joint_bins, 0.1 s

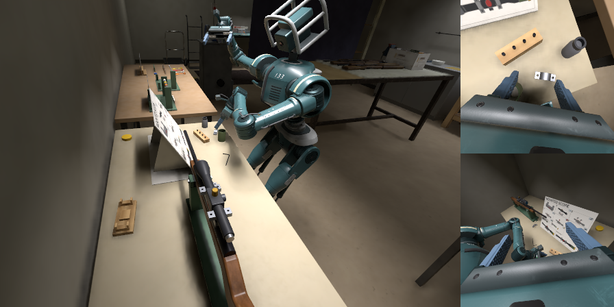R joints 76 84 -24 121 -47 65 -4, 343 -219 472, 46 81 -36, 85 -52 -8, 110. L joints 70 3 -89 114 -138 92 76, 349 -111 74, 43 -24 -87, -51 -86 -2, 74. Torso joints 332. Base. Camera 699 972 629, -31 -77 -55, -94 33 7

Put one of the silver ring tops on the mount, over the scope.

128 128 128 128 128 128 128 255 126 125 128 124 128 129 131 171 128 128 128 128
